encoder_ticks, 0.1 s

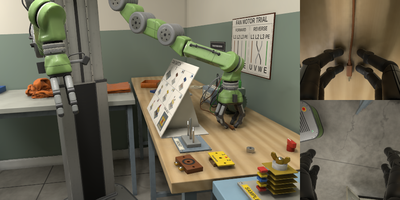R joints 10 -3 71 44 132 137 131, 555 -259 195, 8 6 -100, 98 -20 7, 126, tips 18 -74 147, 18 74 147, -18 74 147, -18 -74 147. L joints 19 46 12 16 26 -88 -109, 618 379 15, 0 0 -100, 43 90 0, 24, tips 18 20 147, 18 -20 146, -18 -20 146, -18 20 146. Torso joints 829. Base. Camera 1287 -440 381, -82 52 -24, 55 84 -4
2158,2010,2860,2545,3556,3606,3541,126,18,-74,147,18,74,147,-18,74,147,-18,-74,147,2260,2567,2183,2235,2339,1050,813,24,18,20,147,18,-20,146,-18,-20,146,-18,20,146,829,0,0,2048

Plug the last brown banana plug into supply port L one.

2157,2012,2858,2543,3555,3606,3541,126,18,-74,147,18,74,147,-18,74,147,-18,-74,147,2260,2571,2175,2235,2336,1057,811,24,18,20,147,18,-20,146,-18,-20,146,-18,20,147,829,0,0,2048
